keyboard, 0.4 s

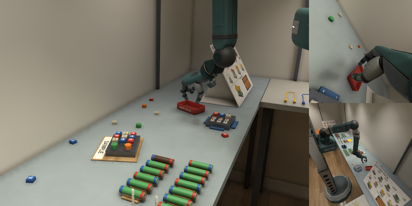R 150 344 1097, 9 94 34, -85 -11 51, 19, tips 15 24 125, 15 70 126, 7 44 74. Base. Camera 426, 0 31 95, 100 -1 0

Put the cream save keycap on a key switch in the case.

> a87 f8 w26 i4 q13 l6
